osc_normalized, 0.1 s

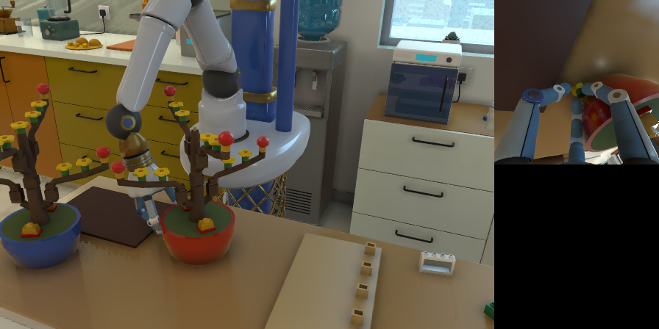R 475 54 26, -2 31 -95, 5 95 31, 21, tips 0 -19 147, 16 9 146, -16 9 146. Base. Camera 1198 559 585, -84 -35 -42, -39 92 1

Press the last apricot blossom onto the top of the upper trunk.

[0.000, 0.000, -0.006, 0.000, 0.000, 0.000, 0.70, 0.000, 0.000, 0.000, 0.000, 0.000, 0.000, 0.000, 0.000, 0.000, 0.000, 0.000, 0.000]
